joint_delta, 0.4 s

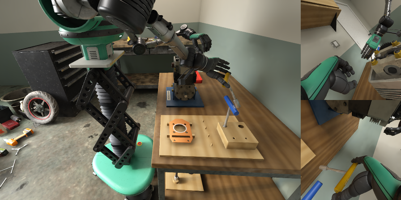R joints 86 44 -119 102 -13 -36 27, 585 -128 986, 87 -28 -40, 24 96 -15, 96, tips 35 -11 121, 24 111 122, 2 116 126, -15 130 111, -33 115 94. L joints 18 23 0 93 84 -67 -60, 534 166 1041, 32 -49 -81, -42 69 -59, 16, tips 15 -31 124, 21 -62 125, 4 -62 125, -12 -63 122, -28 -65 109. Torso joints 377. Base. Camera 313 -736 1242, -11 85 -51, 99 9 -6

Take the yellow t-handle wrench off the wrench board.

R656473373416764755456498t498509503i498496501m502491502r500500501l499500500 L500500500500500500500501t500500500i500500500m500500500r500500500l500500500 B500500500
